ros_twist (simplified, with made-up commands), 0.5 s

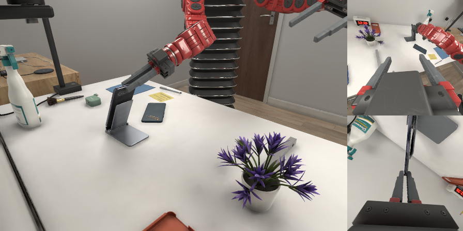R 816 -372 168, 53 -75 -40, 56 66 -50, 8. L 741 119 301, 21 -85 -49, -84 -41 36, 80. Camera 1388 -229 359, -89 -3 -45, -2 100 -2

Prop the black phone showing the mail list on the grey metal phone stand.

right_twist: {linear: {x: -0.005, y: -0.006, z: -0.022}, angular: {x: 0.00, y: 0.00, z: 0.00}}
right_gripper: {position: 0.000}
left_twist: {linear: {x: 0.000, y: 0.000, z: 0.000}, angular: {x: 0.00, y: 0.00, z: 0.00}}
left_gripper: {position: 0.080}
